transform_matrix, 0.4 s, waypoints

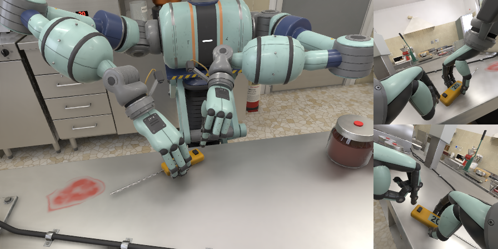R 517 -147 16, -6 18 -98, 88 48 4, 31, tips 15 24 124, 21 70 125, 4 70 124, -12 68 122. L 485 -79 39, 31 -34 -89, -94 -1 -33, 0, tips 21 -44 80, 17 -48 125, 6 -44 74, -10 -40 66. Camera 973 -162 433, -82 8 -57, 13 99 -5
right matrix: -0.475 0.878 -0.056 0.517 0.861 0.477 0.177 -0.147 0.182 0.036 -0.983 0.016; gripper: 0.031; thumb: 0.015 0.024 0.124; index: 0.021 0.070 0.125; middle: 0.004 0.070 0.124; ring: -0.012 0.068 0.122
left matrix: -0.108 -0.943 0.314 0.485 -0.940 -0.006 -0.341 -0.079 0.323 -0.332 -0.886 0.039; gripper: 0.000; thumb: 0.021 -0.044 0.080; index: 0.017 -0.048 0.125; middle: 0.006 -0.044 0.074; ring: -0.010 -0.040 0.066

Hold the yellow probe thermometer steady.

right matrix: -0.466 0.883 -0.063 0.511 0.864 0.469 0.181 -0.136 0.189 0.030 -0.982 0.014; gripper: 0.015; thumb: 0.017 0.043 0.119; index: 0.021 0.057 0.122; middle: 0.004 0.065 0.124; ring: -0.012 0.063 0.121
left matrix: -0.116 -0.944 0.310 0.480 -0.939 0.003 -0.343 -0.068 0.323 -0.331 -0.886 0.039; middle: 0.006 -0.044 0.075
